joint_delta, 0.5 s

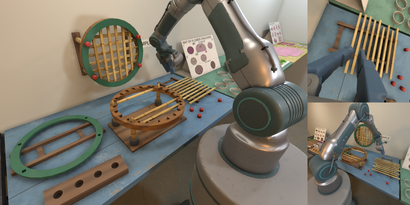R joints 6 42 88 -39 50 -80, 659 -187 138, 6 -49 -87, -99 -16 2, 18. Torso joints 160. Base. Camera -91 427 516, 71 -45 -54, -53 -85 0

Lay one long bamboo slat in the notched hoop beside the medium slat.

R554574438483452470500 B500500500
